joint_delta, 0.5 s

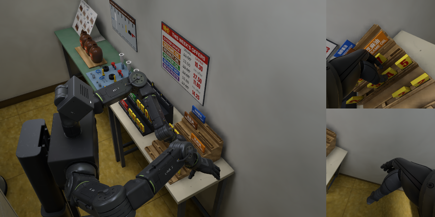R joints -29 134 41 109 97 -56 54, 528 -228 406, 0 0 -100, 100 0 0, 81, tips 13 -10 103, 18 89 104, 3 90 105, -11 90 102, -24 88 86. L joints 97 32 -121 109 48 -72 111, 535 132 130, 0 0 -100, -94 -34 0, 10, tips 13 -23 105, 13 -56 105, 5 -37 62, -8 -34 55, -18 -33 50. Torso joints 742. Base. Camera 251 -849 1344, 14 73 -67, 98 -19 0

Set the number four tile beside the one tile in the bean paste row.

L464491493479466512515492t500494500i501507500m500500500l500500500 B500500500
